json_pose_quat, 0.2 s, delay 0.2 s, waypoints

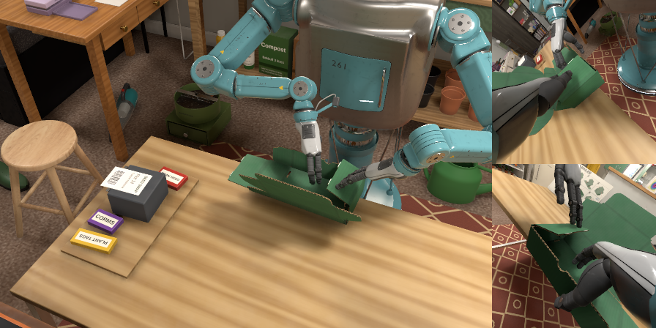R 410 -15 762, 0 18 -98, 94 32 6, 76, tips 15 2 124, 21 93 125, 4 93 126. L 496 181 813, 1 16 -99, 3 99 17, 30, tips 55 -104 74, 27 -143 97, 3 -154 101. Base. Camera 1398 247 1728, -66 -32 -68, -42 91 -2
{"right": {"position": [0.410, -0.015, 0.762], "rotation": [0.054, -0.577, -0.812, -0.073], "gripper": 0.076, "thumb": [0.015, 0.002, 0.124], "index": [0.021, 0.093, 0.125], "middle": [0.004, 0.093, 0.126]}, "left": {"position": [0.496, 0.181, 0.813], "rotation": [0.004, 0.017, 0.996, 0.083], "gripper": 0.030, "thumb": [0.055, -0.104, 0.074], "index": [0.027, -0.143, 0.097], "middle": [0.003, -0.154, 0.101]}, "base": [0.000, 0.000, 0.000]}

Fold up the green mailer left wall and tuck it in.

{"right": {"position": [0.412, -0.003, 0.778], "rotation": [0.029, -0.519, -0.825, -0.219], "thumb": [0.015, 0.002, 0.125], "index": [0.021, 0.092, 0.125], "middle": [0.005, 0.092, 0.126]}, "left": {"position": [0.495, 0.181, 0.811], "rotation": [0.001, 0.014, 0.996, 0.086], "gripper": 0.028, "thumb": [0.056, -0.104, 0.074], "middle": [0.003, -0.150, 0.106]}, "base": [0.000, -0.001, 0.000]}
